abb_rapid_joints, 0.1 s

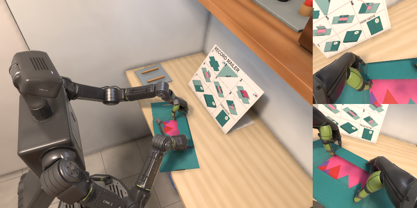R joints 33 20 -38 103 21 -75 56, 536 -52 23, 5 37 -93, 100 -9 2, 76, tips 15 -16 121, 16 105 124, 6 43 74, -10 40 66, -22 39 60. L joints 48 12 -33 77 23 -81 44, 618 96 29, -7 -23 -97, -98 -16 11, 37, tips 15 -11 124, 15 -83 126, 6 -44 74, -10 -40 66, -21 -39 60. Torso joints 423. Base. Camera 226 -638 1062, 22 63 -75, 94 -34 -1
T_ROB_R: MoveAbsJ [33.2,19.6,-38.2,103.2,21.0,-75.4,56.2], vmax, fine, tool0;
T_ROB_R: g_MoveTo 75.7;
T_ROB_R: Set_thumb [15.2,-16.4,121.3];
T_ROB_R: Set_index [15.9,105.3,123.9];
T_ROB_R: Set_middle [6.3,43.3,74.3];
T_ROB_R: Set_ring [-9.7,40.1,66.2];
T_ROB_R: Set_little [-21.6,39.1,59.6];
T_ROB_L: MoveAbsJ [47.5,12.0,-33.4,77.4,23.0,-81.5,43.7], vmax, fine, tool0;
T_ROB_L: g_MoveTo 36.7;
T_ROB_L: Set_thumb [15.0,-11.4,124.4];
T_ROB_L: Set_index [15.0,-82.6,125.6];
T_ROB_L: Set_middle [6.1,-43.5,74.3];
T_ROB_L: Set_ring [-10.2,-40.4,65.9];
T_ROB_L: Set_little [-21.5,-39.1,59.7];
Set_torso [422.5];
Set_base [0.0,0.0,0.0];

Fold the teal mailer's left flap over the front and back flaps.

T_ROB_R: MoveAbsJ [33.2,19.6,-38.3,103.0,21.1,-75.3,56.1], vmax, fine, tool0;
T_ROB_R: g_MoveTo 75.1;
T_ROB_R: Set_thumb [15.5,-16.3,121.2];
T_ROB_R: Set_index [15.6,105.5,123.9];
T_ROB_R: Set_middle [6.3,43.3,74.4];
T_ROB_R: Set_ring [-9.8,40.1,66.3];
T_ROB_R: Set_little [-21.4,39.2,59.6];
T_ROB_L: MoveAbsJ [46.5,12.1,-33.8,77.6,22.0,-80.2,44.0], vmax, fine, tool0;
T_ROB_L: Set_thumb [14.7,-11.4,124.4];
T_ROB_L: Set_index [15.0,-82.8,125.6];
T_ROB_L: Set_middle [6.1,-43.5,73.8];
T_ROB_L: Set_ring [-10.3,-40.4,65.9];
T_ROB_L: Set_little [-21.2,-39.0,58.9];
